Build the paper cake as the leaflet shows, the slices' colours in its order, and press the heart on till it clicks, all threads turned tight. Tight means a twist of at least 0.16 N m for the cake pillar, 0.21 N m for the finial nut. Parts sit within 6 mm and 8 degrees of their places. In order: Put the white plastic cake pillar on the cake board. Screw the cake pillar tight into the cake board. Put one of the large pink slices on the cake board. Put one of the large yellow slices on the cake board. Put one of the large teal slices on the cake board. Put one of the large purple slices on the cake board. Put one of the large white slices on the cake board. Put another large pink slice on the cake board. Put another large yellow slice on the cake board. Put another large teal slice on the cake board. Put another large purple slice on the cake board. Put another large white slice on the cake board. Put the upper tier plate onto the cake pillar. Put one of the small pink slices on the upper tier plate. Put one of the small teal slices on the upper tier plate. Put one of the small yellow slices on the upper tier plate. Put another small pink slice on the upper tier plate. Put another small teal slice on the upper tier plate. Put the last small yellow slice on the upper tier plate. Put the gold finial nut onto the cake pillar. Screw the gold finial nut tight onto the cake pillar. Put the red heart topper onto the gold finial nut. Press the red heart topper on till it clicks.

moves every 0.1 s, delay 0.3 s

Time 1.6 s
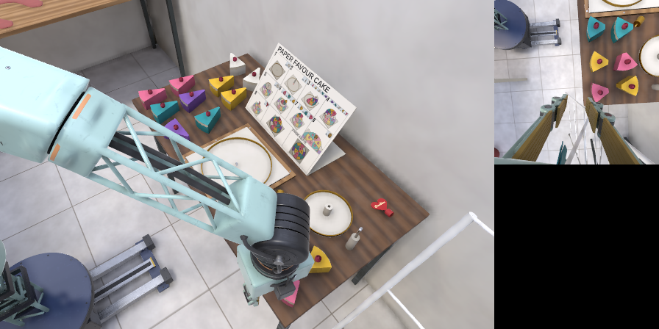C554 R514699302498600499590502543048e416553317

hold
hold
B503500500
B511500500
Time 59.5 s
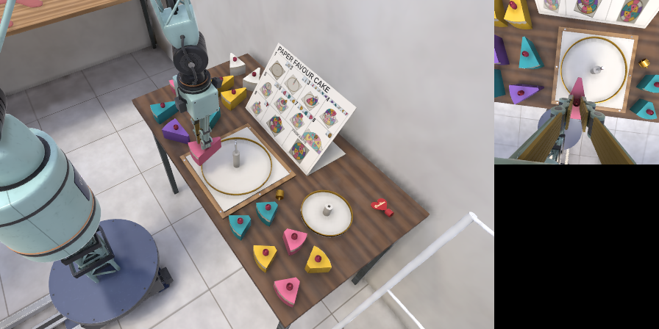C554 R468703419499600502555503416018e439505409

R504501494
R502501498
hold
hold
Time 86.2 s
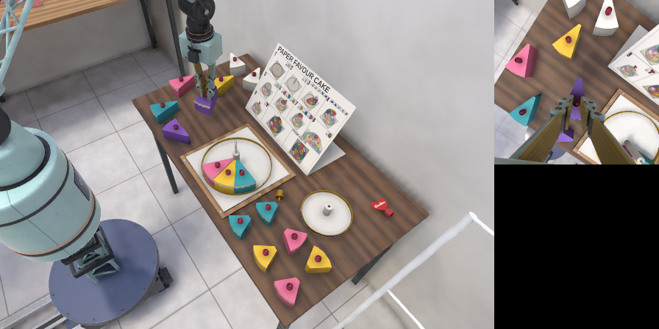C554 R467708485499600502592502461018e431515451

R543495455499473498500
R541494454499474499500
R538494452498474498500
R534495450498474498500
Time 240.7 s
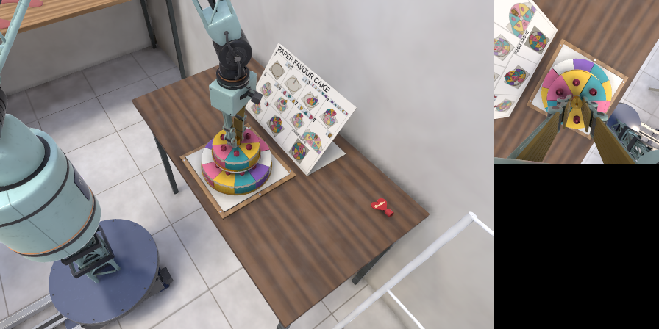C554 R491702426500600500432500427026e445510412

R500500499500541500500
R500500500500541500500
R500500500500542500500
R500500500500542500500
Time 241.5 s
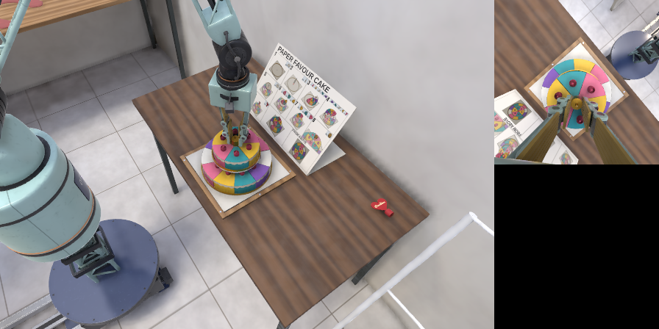C554 R491702425500600500408500540026e445510411

R500500500500530500500
R500500499500520500500
R500499500500510500500
hold
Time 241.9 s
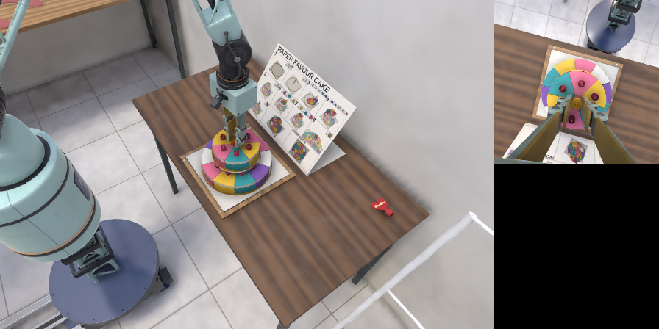C554 R492702425500600500443500582026e445510411

hold
hold
hold
hold
R500498499
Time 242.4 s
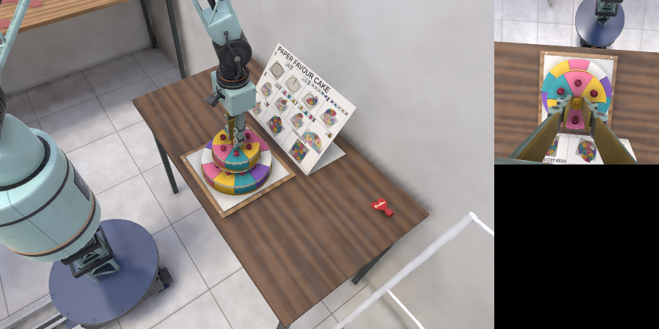C554 R492702425500600500450500587026e445510412

hold
hold
R500498500500500500510
hold
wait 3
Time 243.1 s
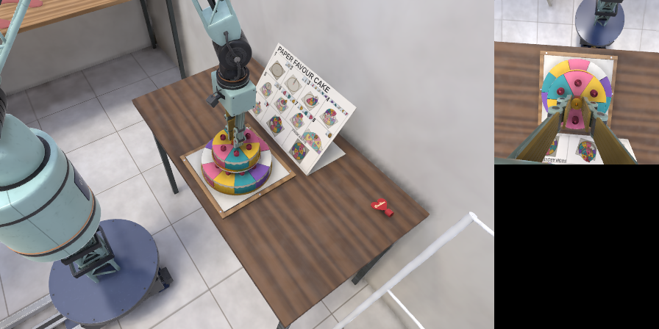C554 R492702425500600500450500587028e445510411

hold
R500500500500496500500
R500500500500488500500
R500500500500477500500
R500500500500467500500
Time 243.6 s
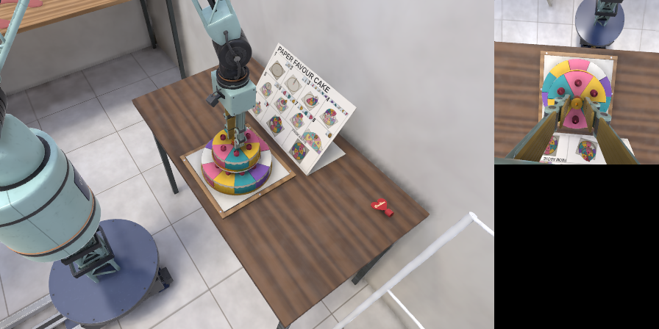C554 R492702425500600500450500586036e444510411

R500500500500461500500
R500500500500459500500
R500500500500458500500
R500501500500459500500
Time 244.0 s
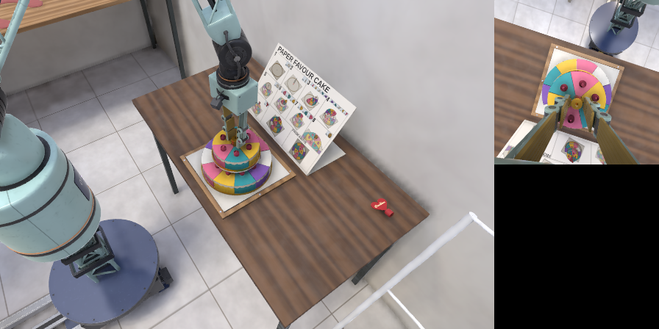C554 R492702425500600500421500561036e444510411

R500500500500459500500
R500500500500459500500
R499500500500459500500
R500500500500459500500
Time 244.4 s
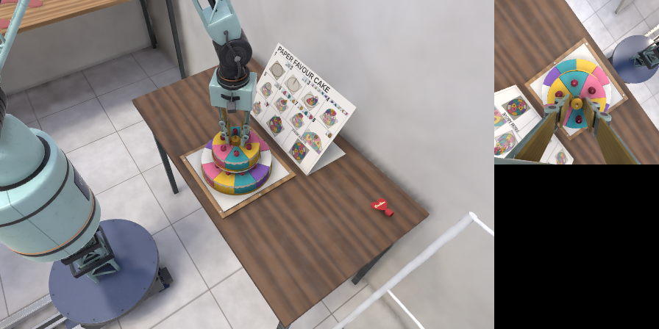C554 R492702425500600500400500505036e445510411

R500500500500459499500
R500500500500459499500
R500500500500459500500
R500500500499459500500
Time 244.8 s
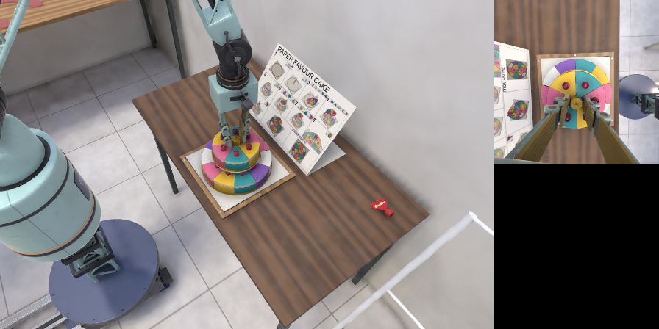C554 R492702425500600500416500446036e444510411

R500500500499459500500
R500500500500459500500
R501500499500459500500
R500500500500459500500
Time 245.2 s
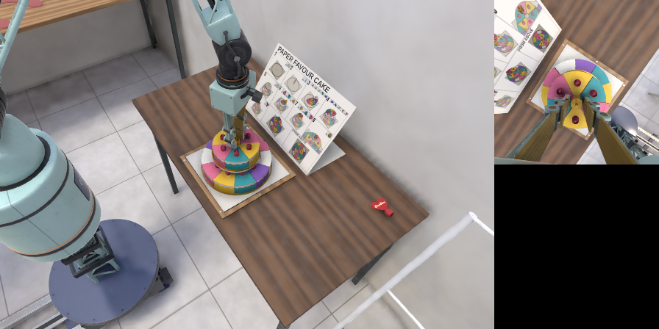C554 R491702425500600500463500407036e444510412

R500500501500459500500
R500500500500459500500
R500500499500459500500
R500500500500459500500
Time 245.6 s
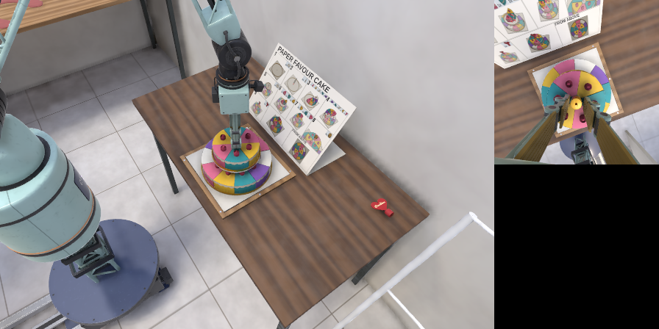C554 R491702425500600500523500403036e444510411

R500500500500459500500
R500500500499460500500
R500500500499459500500
R500500500500459500500
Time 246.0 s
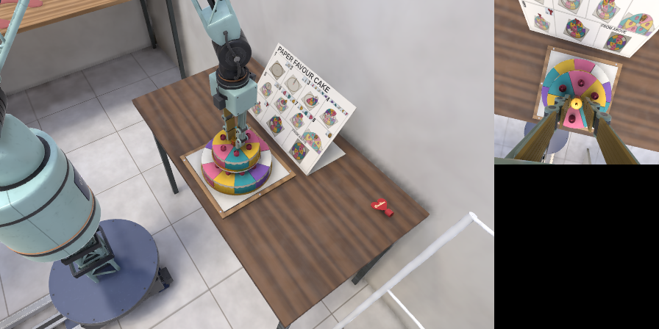C554 R492702425500600500575500434036e444510411

R500500500500459500500
R500500500500459500500
R500500500500459500500
R500500499500459500500
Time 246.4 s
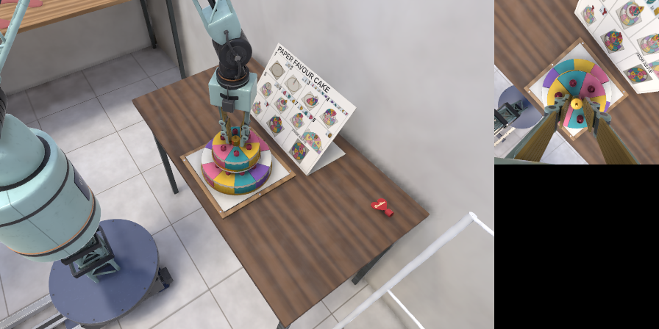C554 R492702425500600500599500489036e444510411

R500500500500459500500
R500500501500459500500
R500500500500459500500
R500500500500459500500
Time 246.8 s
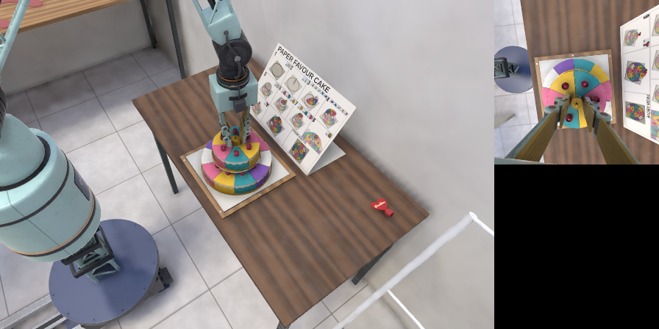C554 R491702425500600500588500548036e444510411

R500500500500459500500
R500500500500460500500
R500500500500464500500
R500500500500472500500
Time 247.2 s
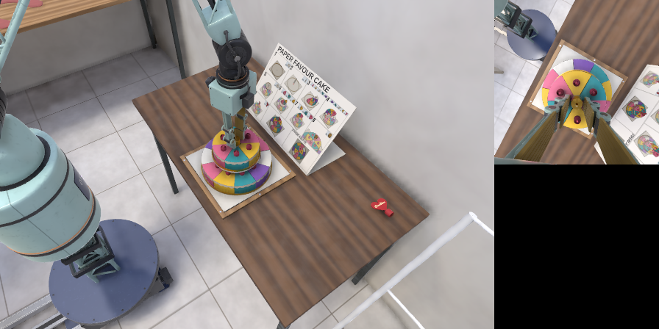C554 R491702425500600500544500590036e444510412

R500500500500483500464
R500500500500493500500
hold
hold
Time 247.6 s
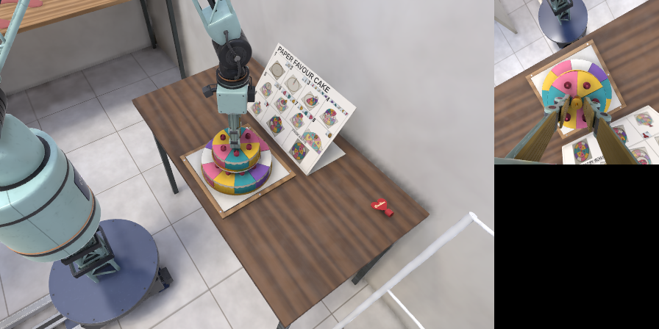C554 R491702425500600500497500600036e444510412

hold
hold
hold
hold
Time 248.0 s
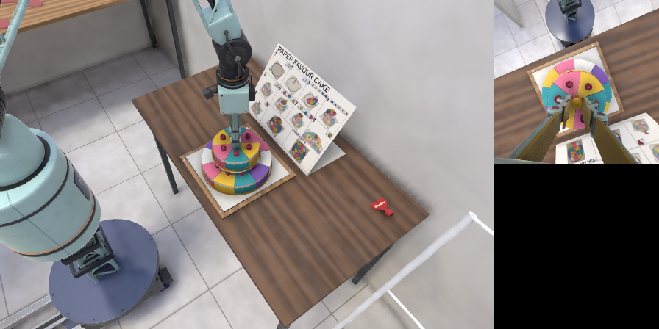C554 R491702425500600500494500600027e444510412

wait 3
R500501499
hold
hold
R500502500500508500500
R500502500500518500500
R500502500500529500500
R500502500500537500500
R500502499500541500500
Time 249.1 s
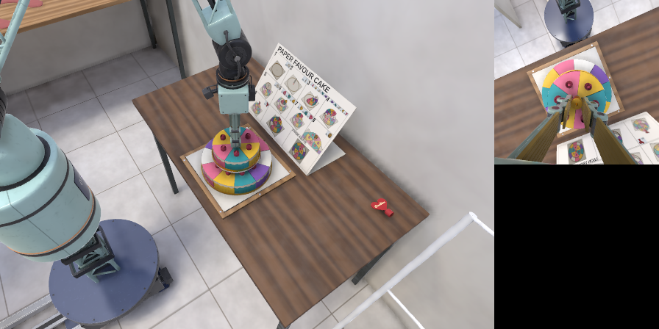C554 R491702425500600500502500600027e444510412

R500502499500542500500
R500502500500542500500
R500502500500542500500
R500502500500542500500
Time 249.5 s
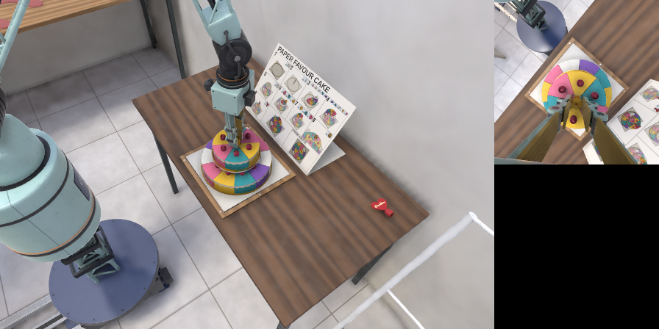C554 R491702425500600500553500585027e445510411

R500502499500542500500
R500502499500542500500
R500502499500542500500
R500502500500543500500
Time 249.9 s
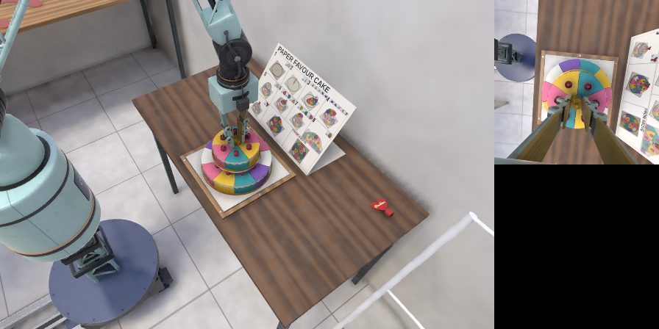C554 R491702425500600500592500538027e445510411

R500502500500543500500
R500502500500542500500
R500502499500541500500
R500502499500542500500
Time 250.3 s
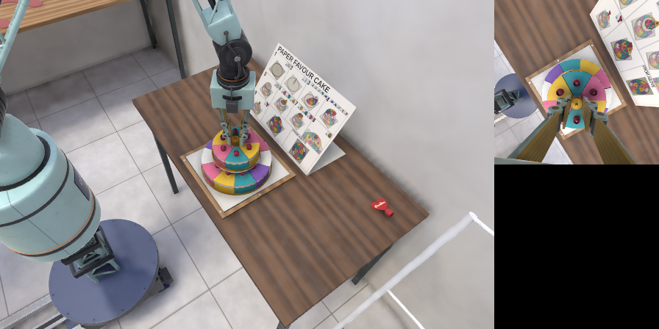C554 R491702425500600500597500477027e445510411

R500502500500542500500
R500502500500542500500
R500502500500542500500
R500502499500542500500
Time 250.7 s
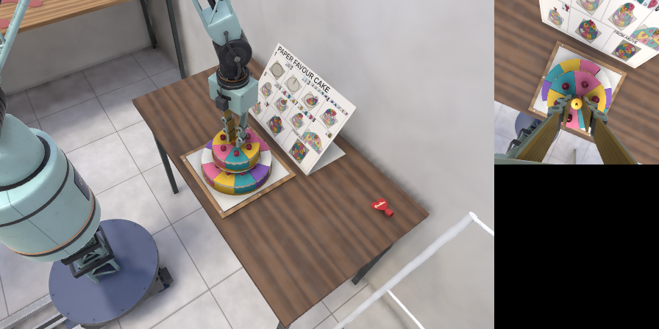C554 R491702425500600500566500425027e445510411

R500502500500542500500
R500502500500542500500
R500502500500542500500
R500502499500542500500
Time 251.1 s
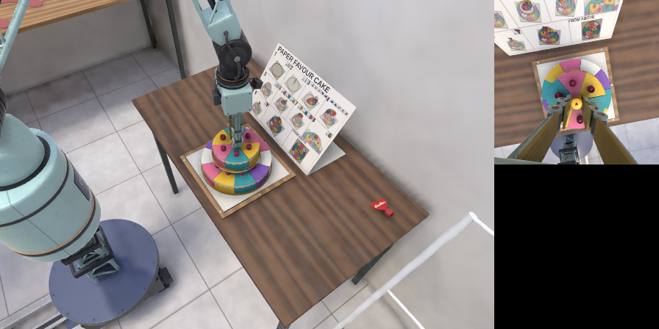C554 R491702425500600500510500401027e445510411

R500502499500542500500
R500502500500542500500
R500502500500542500500
R500502500500542500500
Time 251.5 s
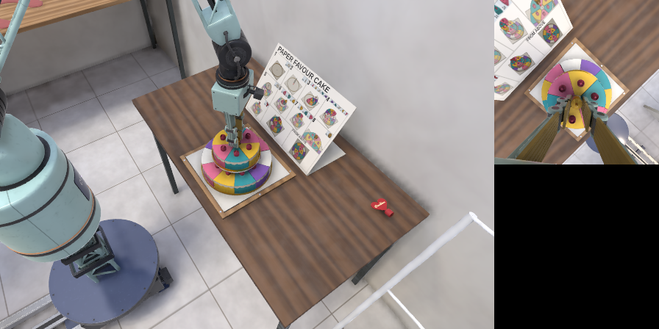C554 R491702425500600500451500413027e445510411

R500502500500542500500
R500502500500542500500
R500501499500542500500
R500501499500542500500
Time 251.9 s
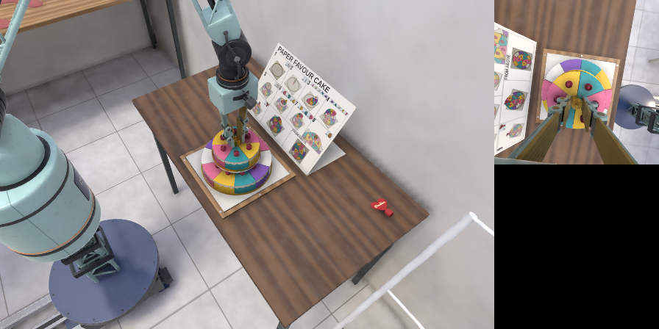C554 R491702425500600500409500457027e445510412

R500501500500542500500
R500501500500542500500
R500501500500542500500
R500501499500541500500
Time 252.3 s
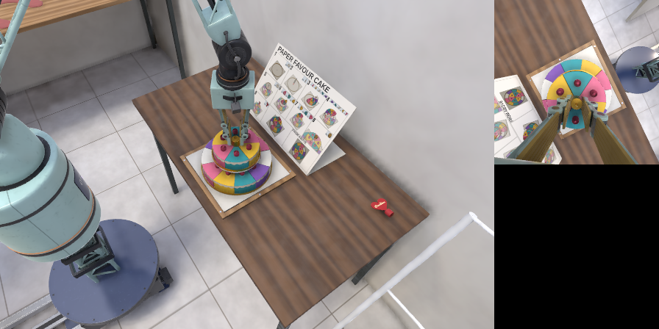C554 R491702425500600500402500518027e445510412

R500501500500539500500
R500501500500531500500
R500501500500520500500
R500501499500510500500
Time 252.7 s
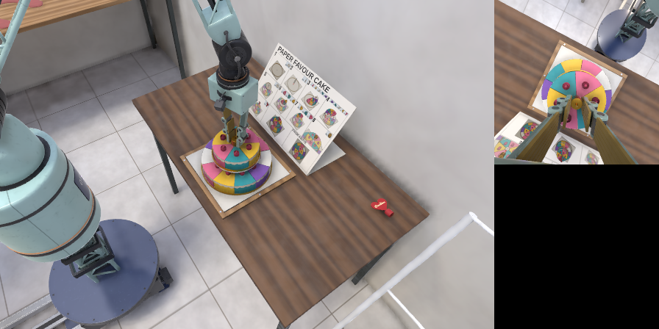C554 R491702425500600500430500571027e445510412

hold
hold
R500501500500500500510
hold
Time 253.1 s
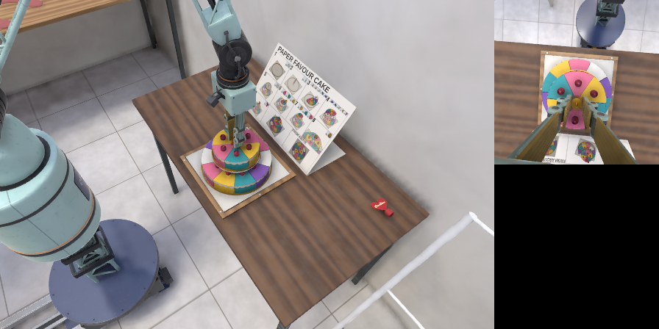C554 R491702425500600500450500587027e445510412

hold
hold
R500500500500498500500
R500500500500492500500
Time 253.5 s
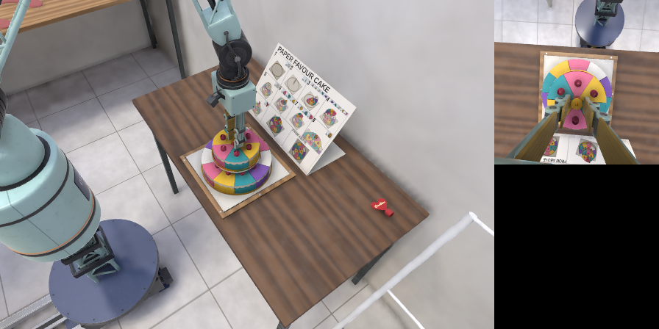C554 R491702425500600500451500587037e445510412

R500500500500483500500
R500500500500472500500
R500500500500463500500
R500500500500459500500
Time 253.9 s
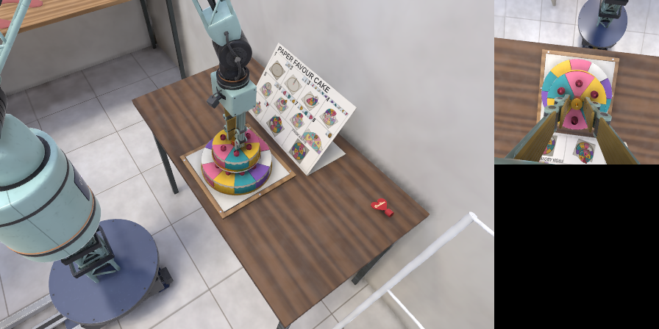C554 R491702425500600500440500580037e445510412

R500500500500459500500
R500500500500459500500
R500500500500459500500
R500500500500459500500
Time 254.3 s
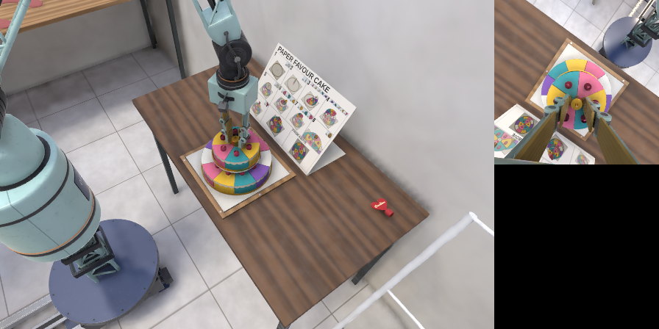C554 R491702425500600500406500534037e445510412

R500500500500459500500
R501500500500459500500
R501500500500459500500
R500500500500459500500
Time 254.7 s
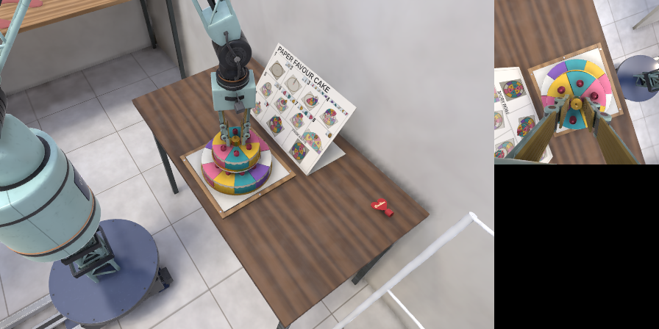C554 R491702425500600500403500474037e445510412

R499500500500459500500
R500500500500459500500
R500500500500459500500
R500500500500459500500
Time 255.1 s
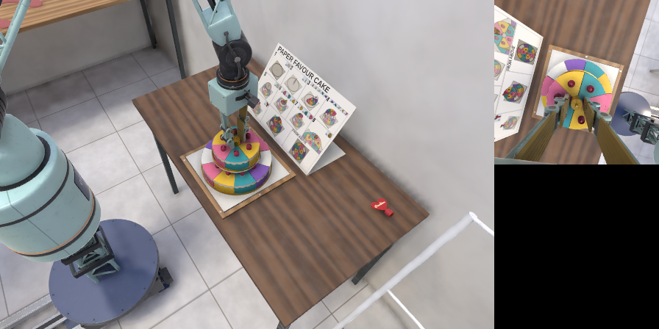C554 R491702425500600500436500423037e445510412

R500500500500459500500
R500500500500459500500
R500500500500459500500
R500500500500459500500
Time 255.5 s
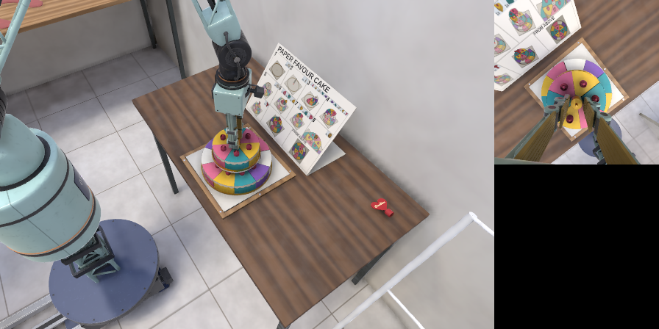C554 R491702425500600500492500400037e445510411

R500500500500459500500
R500500500500459500500
R500500499500459500500
R500500499500459499500
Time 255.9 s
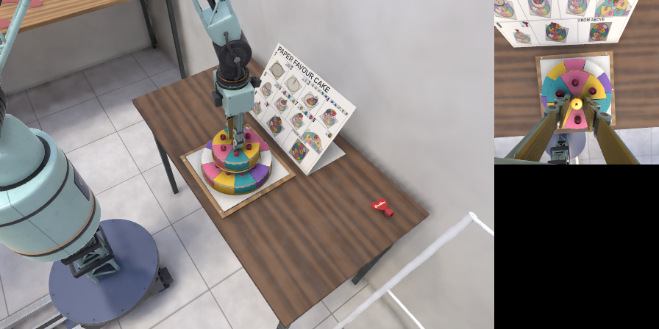C554 R491702425500600500551500414037e445510411

R500500500500459499500
R500500501499459500500
R500500500499459500500
R500500500500459500500
